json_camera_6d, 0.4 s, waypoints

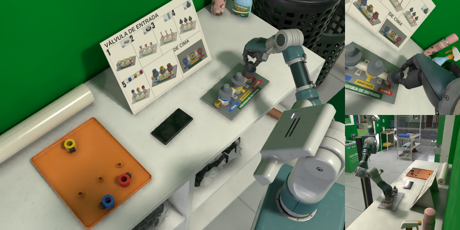R 299 -197 1526, -3 56 83, -69 -61 39, 4, tips 9 34 124, 20 60 126, 7 45 69, -10 42 62, -22 41 56. Base. Camera 2127, 1 -58 -81
{"arm": {"position": [0.299, -0.197, 1.526], "rotation": [-0.726, 0.559, -0.399, -0.687, -0.614, 0.389], "gripper": 0.004, "thumb": [0.009, 0.034, 0.124], "index": [0.020, 0.060, 0.126], "middle": [0.007, 0.045, 0.069], "ring": [-0.010, 0.042, 0.062], "little": [-0.022, 0.041, 0.056]}, "base": [0.000, 0.000, 0.000]}

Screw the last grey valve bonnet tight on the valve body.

{"arm": {"position": [0.299, -0.197, 1.525], "rotation": [-0.727, 0.559, -0.399, -0.686, -0.615, 0.389], "gripper": 0.000, "thumb": [0.017, 0.031, 0.124], "index": [0.015, 0.063, 0.126], "middle": [0.007, 0.045, 0.069], "ring": [-0.010, 0.042, 0.062], "little": [-0.021, 0.041, 0.055]}, "base": [0.000, 0.000, 0.000]}
